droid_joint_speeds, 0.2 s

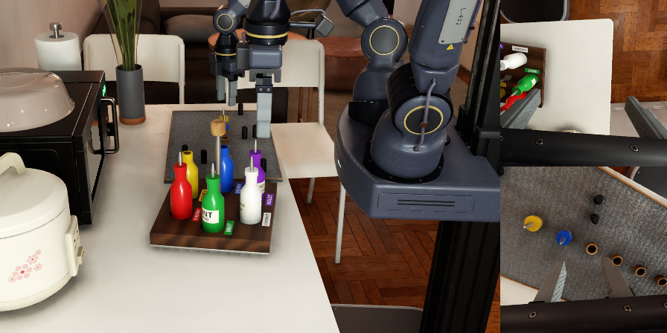R joints 10 35 -10 100 -20 41 -41, 456 -340 872, 0 1 -100, -60 80 1, 46. L joints 0 -2 -16 99 -20 78 -12, 349 382 1110, 0 0 -100, 0 100 0, 110. Torso joints 529. Base. Camera 348 1308 1474, 2 -90 -44, -100 -3 2

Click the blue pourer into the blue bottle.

[0.38, 0.35, 0.03, -0.35, 0.03, -0.08, -0.37, 0.58, 0.00, 0.00, 0.00, 0.00, 0.00, 0.00, 0.00, 0.00, 0.000, 0.000, 0.000, 0.00]
